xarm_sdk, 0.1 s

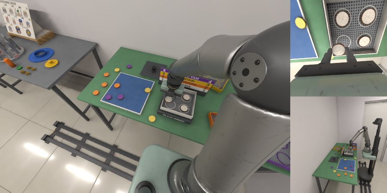R 391 175 132, 0 0 -100, 0 -100 0, 44. Base. Camera -1 175 687, 53 20 -83, 36 -93 0
arm.set_servo_cartesian([390.8, 175.0, 132.4, -179.8, 0.2, 0.2])
arm.set_gripper_position(341)
base.move(0.0, 0.0, 0.0)

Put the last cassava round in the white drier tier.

arm.set_servo_cartesian([396.6, 157.0, 103.4, -180.0, 0.1, 0.2])
arm.set_gripper_position(327)
base.move(0.0, -0.2, 0.0)
